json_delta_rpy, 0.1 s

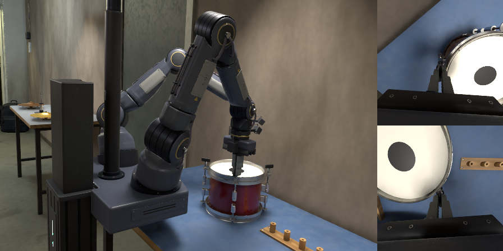R 347 -218 202, 0 0 -100, 10 -99 0, 6. L 521 -46 202, 0 0 -100, -64 -77 0, 6. Base. Camera -455 -999 575, 58 79 -19, 81 -59 6

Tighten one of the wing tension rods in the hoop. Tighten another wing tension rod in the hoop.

{"right": {"rotation": {"roll": -0.1, "pitch": 0.2, "yaw": -11.9}, "grip": 0.00}, "left": {"position": {"x": 0.5, "y": 0.0, "z": 0.0}, "rotation": {"roll": -0.2, "pitch": 0.2, "yaw": -12.0}, "grip": 0.00}}
